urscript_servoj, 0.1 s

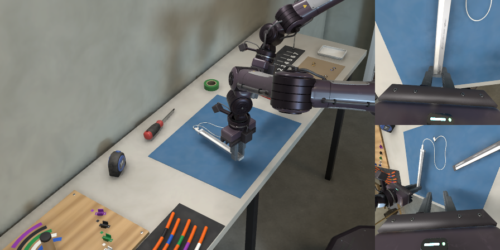R joints 111 10 -129 76 -24 36 -11, 577 74 144, -1 53 -85, 13 -84 -53, 28. L joints 105 42 -126 89 -64 11 -57, 525 266 41, 0 0 -100, -23 -97 0, 21. Torso joints 676. Camera -34 1266 1038, 48 -63 -61, -82 -58 -4
servoj([1.9359, 0.1719, -2.2434, 1.3230, -0.4134, 0.6317, -0.1988]) # right
rq_move(190) # right
servoj([1.8256, 0.7277, -2.1911, 1.5527, -1.1177, 0.1948, -0.9944]) # left
rq_move(206) # left
set_torso([0.676])

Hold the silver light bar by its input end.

servoj([1.8814, 0.1390, -2.2438, 1.2652, -0.3480, 0.6186, -0.4913]) # right
servoj([1.8111, 0.7412, -2.1916, 1.4714, -1.1204, 0.2122, -1.3243]) # left
rq_move(255) # left
